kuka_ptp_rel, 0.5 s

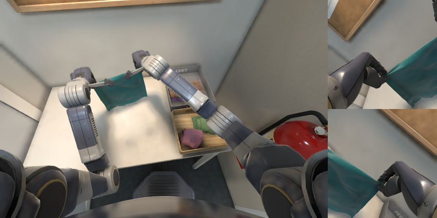R joints -4 52 -49 70 11 -48 29, 638 131 1047, 38 22 -90, 78 44 44, 2, tips 16 31 124, 21 47 125, 5 48 126, -13 47 122, -28 49 110. L joints 3 14 10 115 -9 -65 6, 535 326 1049, 41 16 -90, -84 -33 -44, 2, tips 14 -30 124, 19 -48 125, 4 -47 126, -13 -47 121, -27 -49 109. Torso joints 660. Base. Head 0 58. Camera 103 1 1507, 53 0 -85, 0 -100 0

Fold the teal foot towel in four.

R: PTP_REL {A1 -1.87, A2 -0.85, A3 0.60, A4 -6.07, A5 -3.11, A6 7.96, A7 1.34}
R: GRIP(0.0)
L: PTP_REL {A1 1.19, A2 -2.50, A3 0.41, A4 -4.40, A5 2.48, A6 9.70, A7 -1.52}
L: GRIP(0.0)
